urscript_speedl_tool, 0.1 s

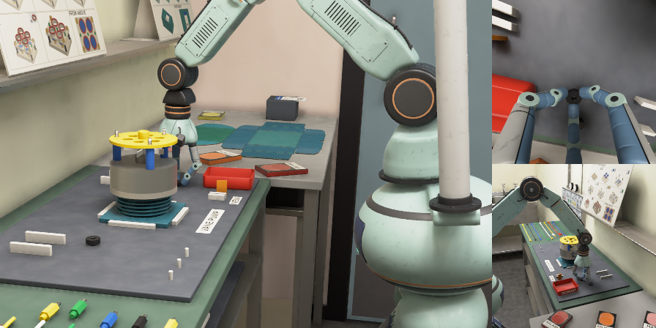R -149 438 1570, -1 100 0, -94 -1 35, 21, tips 0 -19 146, 16 8 146, -15 8 146. Base. Camera 465, 1 24 97, 100 -3 0

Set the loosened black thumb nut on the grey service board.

speedl(in_tool([0.000, 0.000, 0.000, 0.00, 0.00, 0.00]), a=5)
rq_move(244)
set_thumb([0.000, -0.041, 0.024])
set_index([0.042, 0.034, 0.025])
set_middle([-0.045, 0.022, 0.024])
set_base([0.000, 0.000, 0.00])
